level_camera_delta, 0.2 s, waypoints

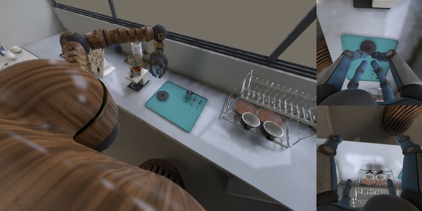R 574 336 -71, 0 100 0, -30 0 95, 195, tips 0 -110 179, 109 0 179, 0 109 179, -109 0 179. L 2 533 663, -1 100 0, -27 0 96, 22, tips 0 21 179, 21 0 178, 0 -21 179, -20 0 178. Base. Camera 1639, 0 82 57, 100 0 0

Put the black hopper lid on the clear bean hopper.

R500500500m500500500r500500500 L524544482500500499500t500500500i500500500m500500499r500500500 B500500500
